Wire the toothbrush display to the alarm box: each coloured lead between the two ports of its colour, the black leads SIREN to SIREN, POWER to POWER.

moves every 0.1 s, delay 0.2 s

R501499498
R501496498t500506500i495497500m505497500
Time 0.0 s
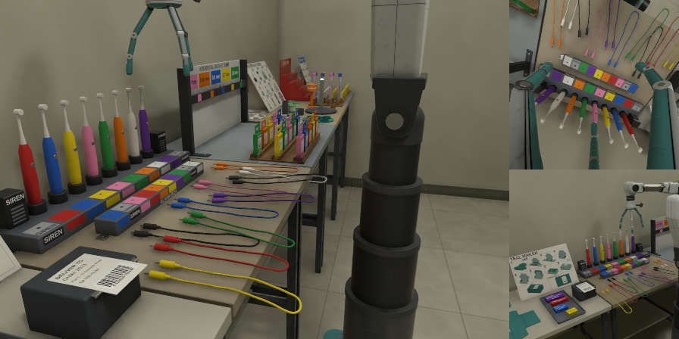C518 R447514502500600500459500409175t500404700i583548700m417548700e518451560

R501491498t500512500i490494500m510494500
R500487499t500511500i490494500m510494500
R500485499t500511500i491495500m509495500
R501488499t500511500i490495500m510495500
R501492498t500511500i491495500m509495500
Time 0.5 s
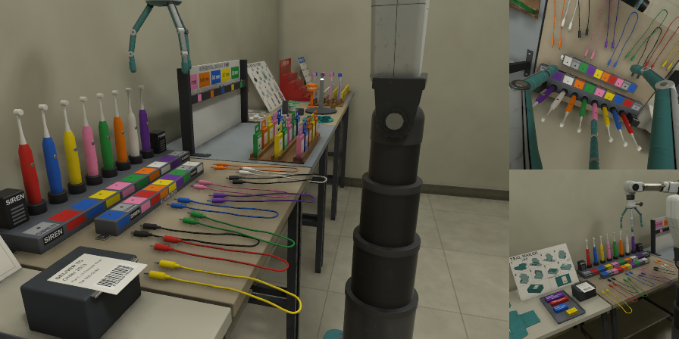C518 R447511502500600500459500409153t500417700i572541700m428541700e518450559

Rt500511500i491495500m509495500
Rt500511500i491494500m509494500
Rt500511500i491494500m509494500
Rt500511500i490494500m510494500
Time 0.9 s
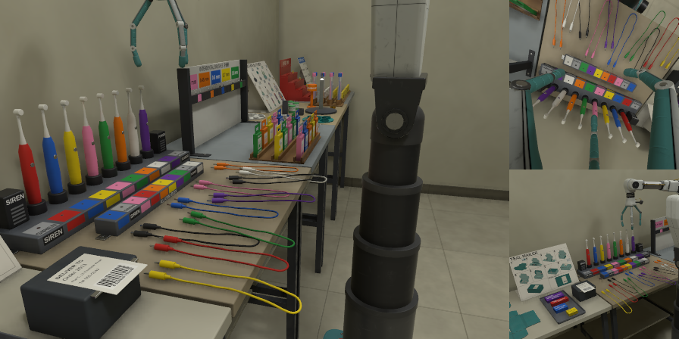C518 R447509502500600500459500409124t500432700i560535700m440535700e518449559

Rt500511500i490495500m510495500
Rt500511500i490495500m510495500
R501498497t500512500i490494500m510494500
Rt500512500i490494500m510494500
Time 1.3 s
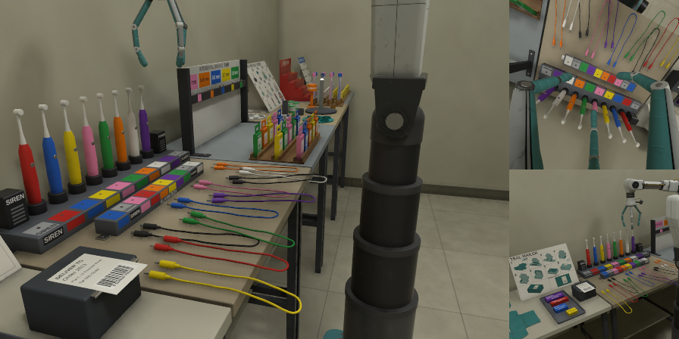C518 R447509502500600500459500409094t500448700i547527700m453527700e518449559

Rt500512500i490494500m510494500
Rt500512500i489494500m511494500
Rt500513500i489494500m511494500
Rt500513500i489494500m511494500
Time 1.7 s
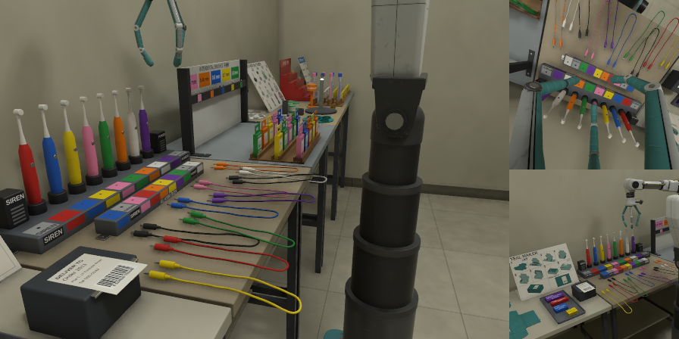C518 R447509502500600500459500409063t500464700i534519700m466519700e518449559

Rt500512500i489493500m511493500
Rt500506500i490494500m510494500
R501500498t500503500i495497500m505497500e500509501
R501506498t500505498i494497498m506497498e495533499
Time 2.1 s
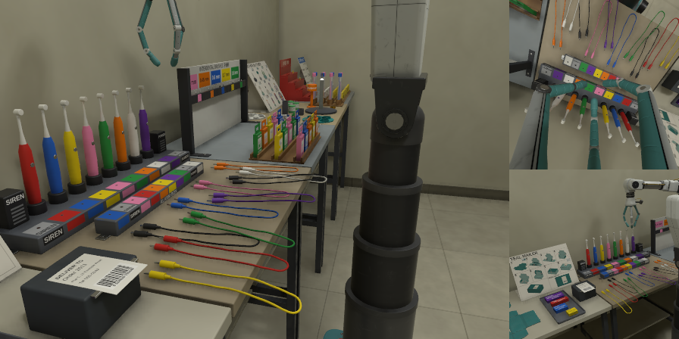C518 R447509502500600500459500409029t500481700i519511700m481511700e518449559

R501513498t500501500i499500500m501500500e492554496
R500517499e491563493
R500513499e493556492
Re495537493
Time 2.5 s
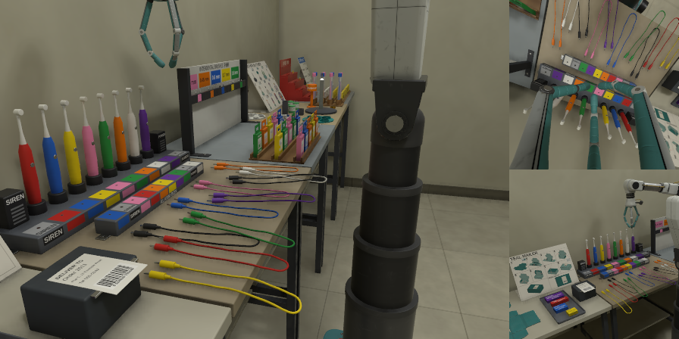C518 R448512502500600500459500409021t500483700i514509700m486509700e516463558

hold
R501499499
hold
hold
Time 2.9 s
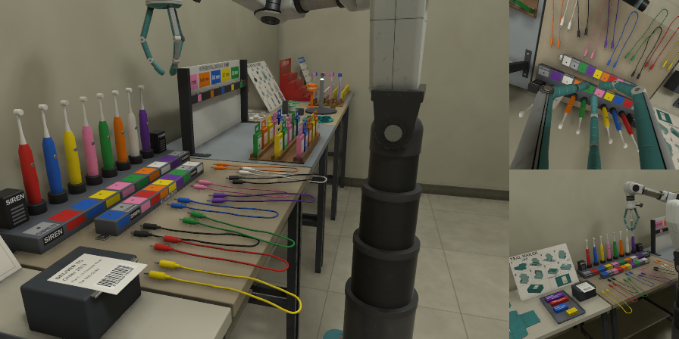C518 R447514502500600500459500409022t500483700i515509700m485509700e515472556

R501499499
R503499503501501500500
R506500510501502501500
R510501519501504501500e516497518
R516503527501506501500e523494525
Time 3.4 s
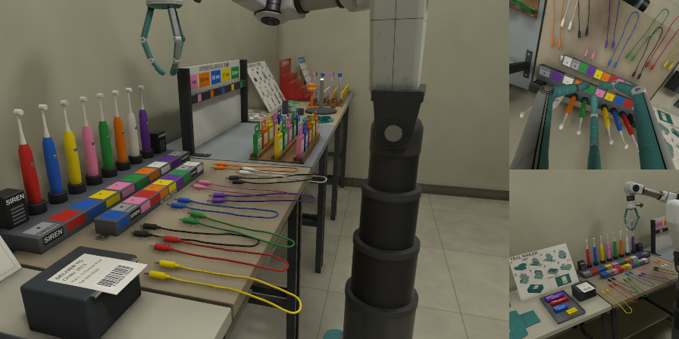C518 R448514503500600500458500409022t500483700i515509700m485509700e516472557

R522503535502508502500e530490531
R528505540502509502500e539492536
R534506544502511501500e545489538
R541508546502512501500e551489538
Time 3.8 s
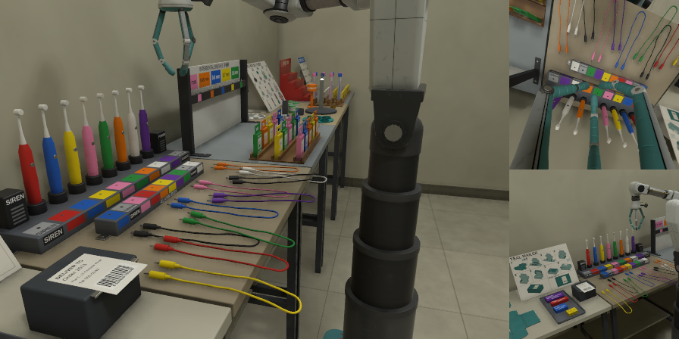C518 R456516517497600503449501414022t500483700i515509700m485509700e525470567

R547510545501513500500e558488538
R551511543500513500500e561490534
R554511538500513499500e564490531
R556512532499513499500e563492525
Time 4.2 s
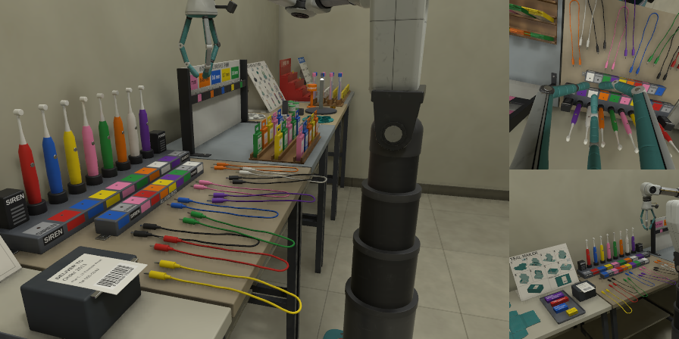C518 R469519531497600504438501421022t500483700i515509700m485509700e545466580

R555512526498512499500e563494521
R551511521498511499500e560495517
R546510515498510498500e552496512
R539508509498509498500e545498509
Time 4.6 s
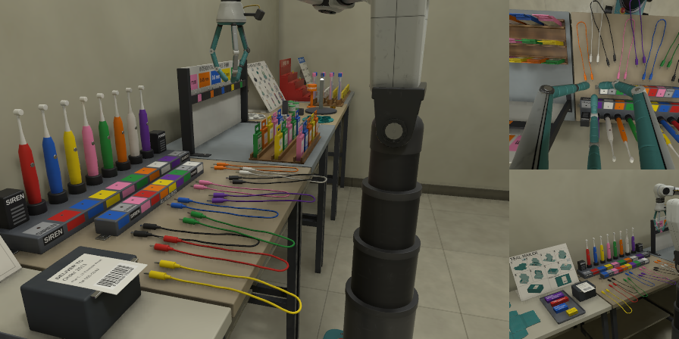C518 R488524542498600503427500431022t500483700i515509700m485509700e566463588

R531505505498507498500e535498506
R522505502498505499500
R512502500
hold
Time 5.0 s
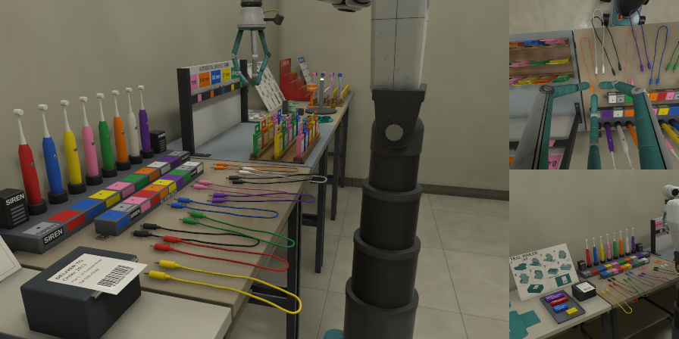C518 R500526545500600500421500438022t500483700i515509700m485509700e579462590

R501499499
hold
hold
B500501500
B500508503
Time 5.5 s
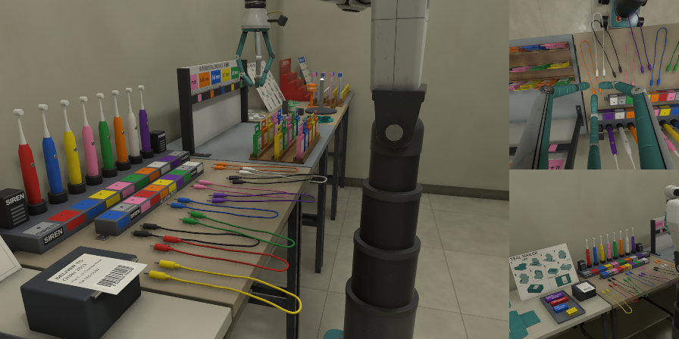C518 R502527545500600500421500439022t500483700i515509700m485509700e580462590

B499520508
B498535514
B497548518
B497558521
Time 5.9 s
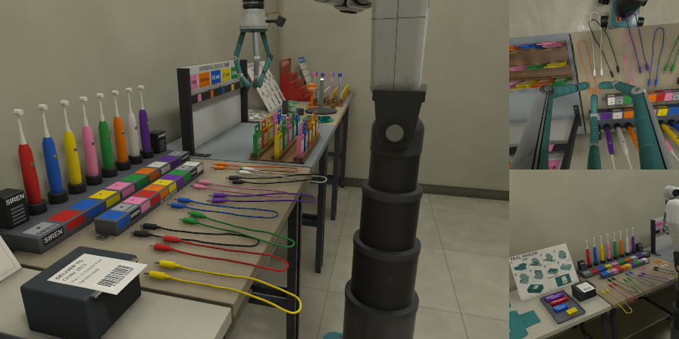C518 R498527538500600499422499437022t500483700i515509700m485509700e573462583

B497561523
B497560523
B497554521
B498545518
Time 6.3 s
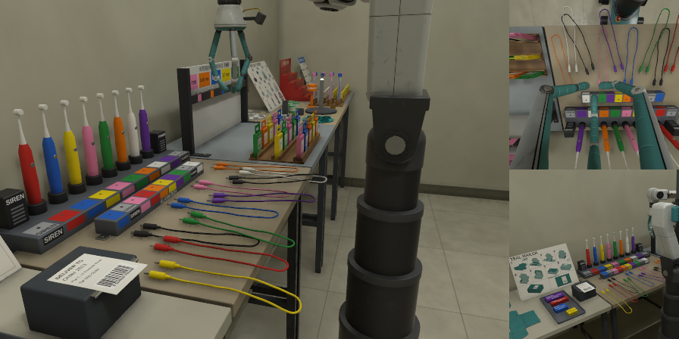C518 R481526505500600500427500432022t500483700i515509700m485509700e554462559

B498532514
B499519509
hold
hold
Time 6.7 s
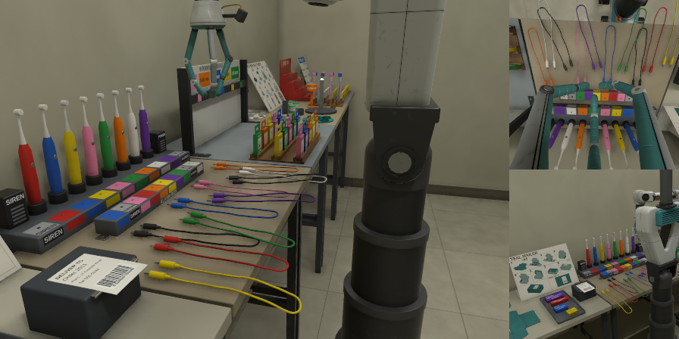C518 R474526487500600500429500429022t500483700i515509700m485509700e548462545

hold
hold
hold
hold
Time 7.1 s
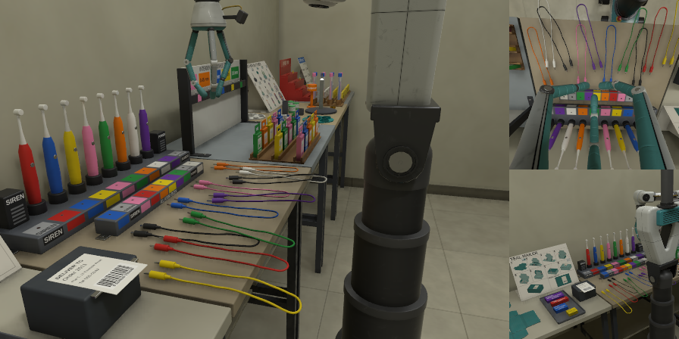C518 R475527491500600499429499429022t500483700i515509700m485509700e548462545

hold
hold
hold
hold
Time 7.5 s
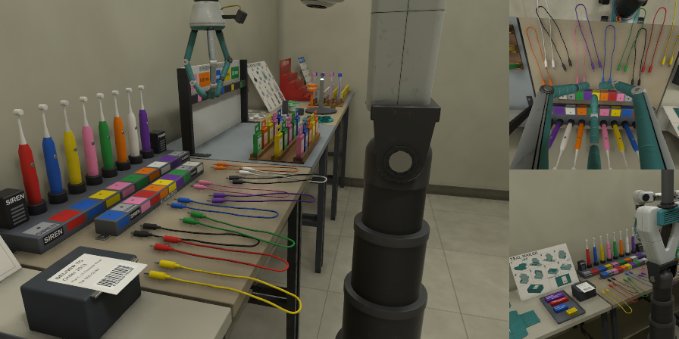C518 R474527488500600500429500429022t500483700i515509700m485509700e546462544

R500500497500498500500 B500500500
R499503493501495501500
R497506488502490501500
R496510483503486502500
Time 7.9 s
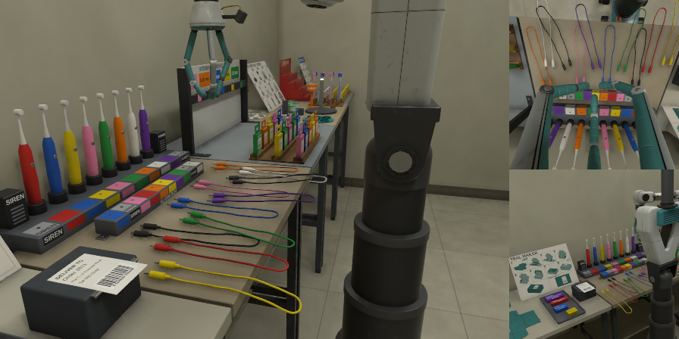C518 R474527488500600500431500428022t500483700i515509700m485509700e545462544

R495512480504482502500
R495514478504479503500
R495515477505478503500
R495515477504478503500
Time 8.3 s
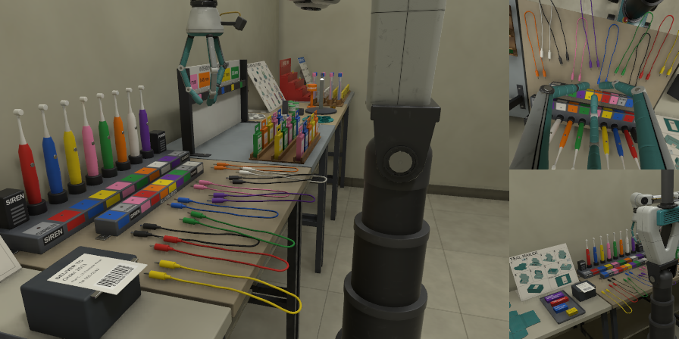C518 R472531482497600504446502416022t500483700i515509700m485509700e540464542

R495514477504478503500
R494514478504478503500
R495514478505478503500
R495514479505477503500e486506494
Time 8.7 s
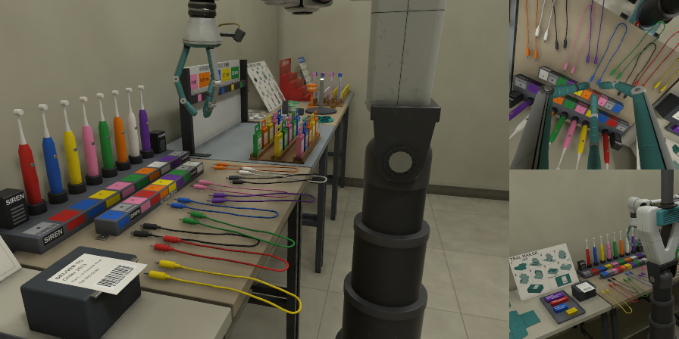C518 R469538475492599508474505404022t500483700i515509700m485509700e533467540

R495514479505477503500
R495514479504478503500
R495514479504478503500
R495514479504478503500
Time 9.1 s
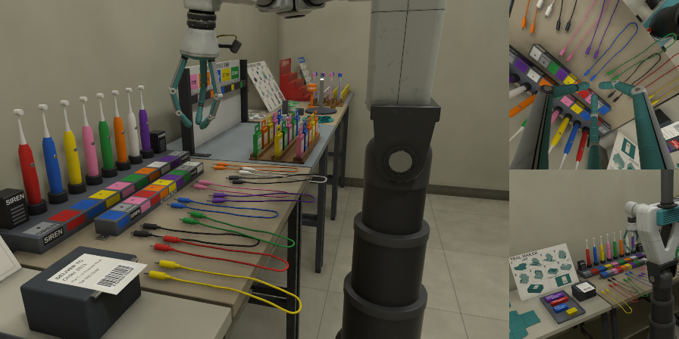C518 R466543468486598510500511401022t500483700i515509700m485509700e526470537

R495513479504478503500
R496514479504478503500
R495514479505478503500
R495514479505478503500
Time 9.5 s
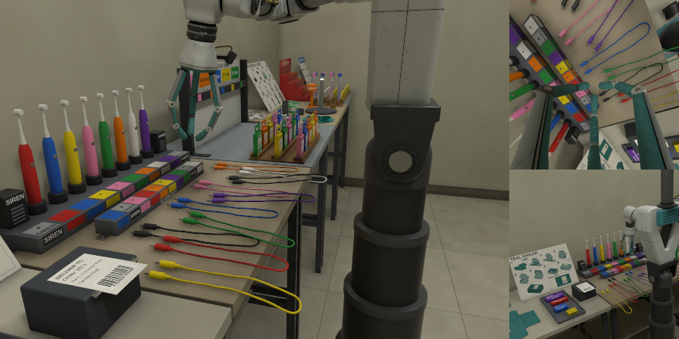C518 R464547462481598511523515404022t500483700i515509700m485509700e521473534

R495514479504477503500
R495515479504478503500
R495515479504478503500
R495516479505478503500
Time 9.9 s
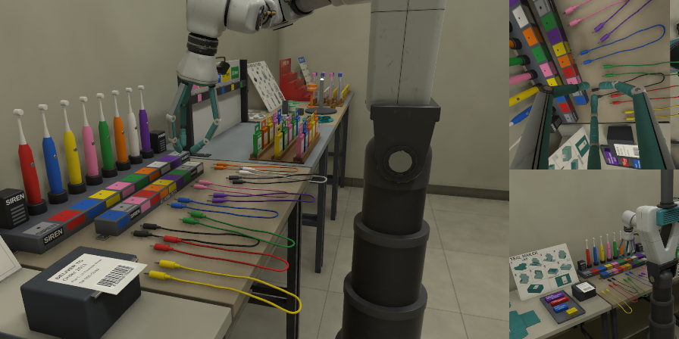C518 R462552455475596510547521414022t500483700i515509700m485509700e516477531

R495517479506478504500e488507490
R496519481508479505500e488509490
R497520483509480507500
R498521485510481508500
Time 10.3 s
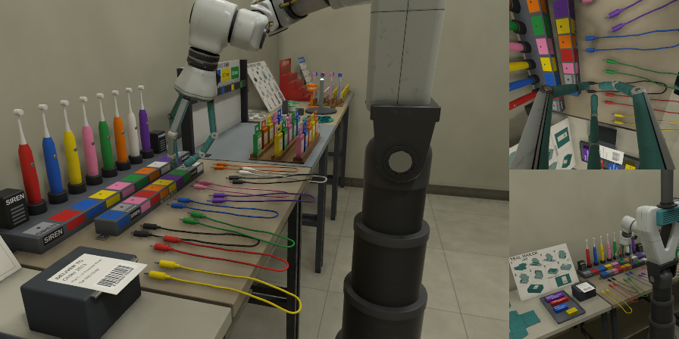C518 R459559448467594510568531434022t500483700i515509700m485509700e511480527

R499521487511482509500
R500521489511483510500
R500521489512483510500
R500522489511483510500
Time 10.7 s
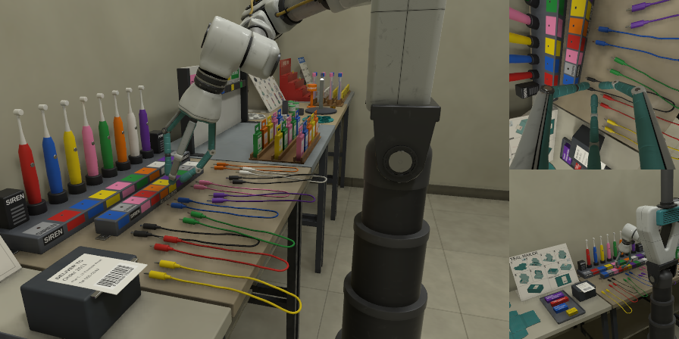C518 R458567444455588513576546454022t500483700i515509700m485509700e507486522

R500520490511484509500
R500519491510486508500
R500514493508489507500
R500509495505492505500e503511498
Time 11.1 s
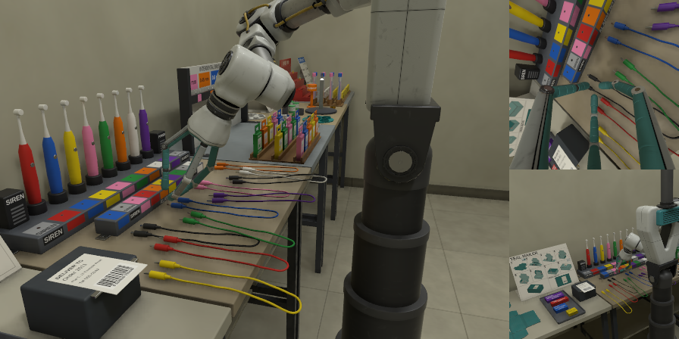C518 R457573441445582515578557473022t500483700i515509700m485509700e504492518

R501504496e505509501
R501501498501498501500
hold
hold
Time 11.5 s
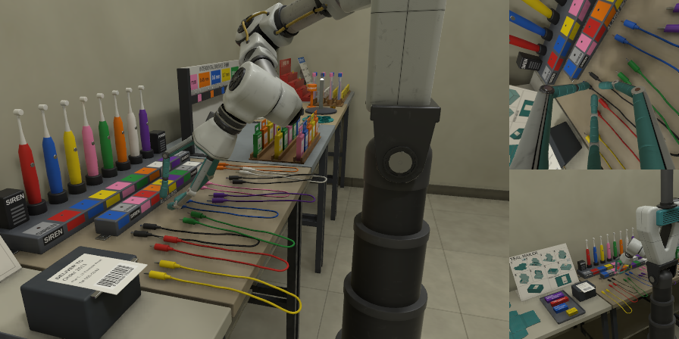C518 R456575440440579514577562482022t500483700i515509700m485509700e504495517

hold
R497503500
R493508501
R485517504
R479524507
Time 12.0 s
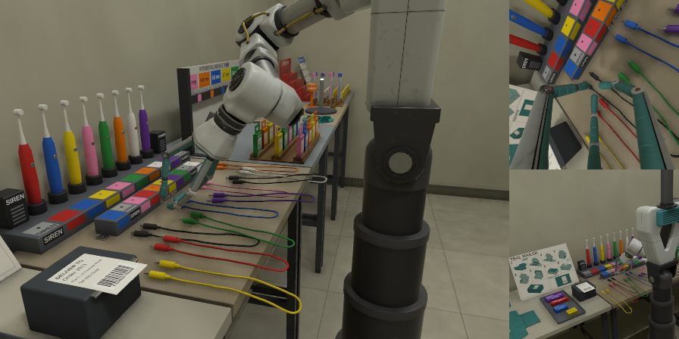C518 R456576440440579514577562482022t500483700i515509700m485509700e504495517

R476527508
R477526507
R482521505
R487516503
